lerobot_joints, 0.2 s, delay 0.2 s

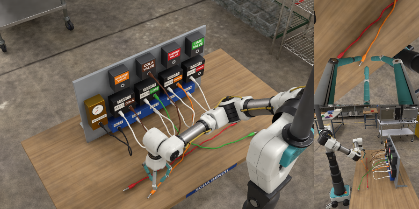R joints 50 1 -85 99 50 -99 -97, 393 178 72, 0 0 -100, -99 -17 0, 33, tips 0 -25 199, 19 11 198, -19 11 198. Torso joints 468. Base. Camera -272 755 1492, 51 -45 -73, -67 -74 -1
{"j1.pos": 49.9, "j2.pos": 1.3, "j3.pos": -85.1, "j4.pos": 98.9, "j5.pos": 50.4, "j6.pos": -98.7, "j7.pos": -97.0, "grip.pos": 19, "thumb_x.pos": 0.0, "thumb_y.pos": -24.7, "thumb_z.pos": 199.0, "index_x.pos": 19.1, "index_y.pos": 11.4, "index_z.pos": 198.2, "middle_x.pos": -19.3, "middle_y.pos": 11.3, "middle_z.pos": 198.3, "t1.pos": 467.9, "forward.pos": 0.0, "left.pos": 0.0, "turn_left.pos": 0.0}

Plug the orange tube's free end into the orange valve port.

{"j1.pos": 49.1, "j2.pos": -0.7, "j3.pos": -87.4, "j4.pos": 93.5, "j5.pos": 48.8, "j6.pos": -95.2, "j7.pos": -98.9, "grip.pos": 23, "thumb_x.pos": 0.0, "thumb_y.pos": -25.9, "thumb_z.pos": 199.5, "index_x.pos": 22.7, "index_y.pos": 13.4, "index_z.pos": 199.9, "middle_x.pos": -22.8, "middle_y.pos": 13.2, "middle_z.pos": 199.7, "t1.pos": 467.8, "forward.pos": 0.0, "left.pos": 0.2, "turn_left.pos": 0.0}
